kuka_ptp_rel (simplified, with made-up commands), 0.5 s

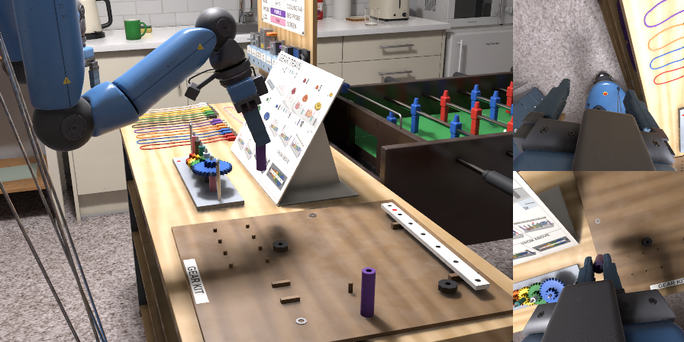R joints -1 -7 126 -9 -101 23, 438 -248 181, 31 -16 -94, -44 -90 1, 19. L joints 50 12 101 0 -113 -13, 349 538 154, 0 0 -100, 60 -80 0, 94. Torso joints 768. Base. Camera -214 -1207 524, 52 78 -34, 83 -56 -3

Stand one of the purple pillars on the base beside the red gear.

R: PTP_REL {A1 -20.33, A2 7.26, A3 -5.64, A4 -5.68, A5 -5.05, A6 16.48}
R: GRIP(0.0)
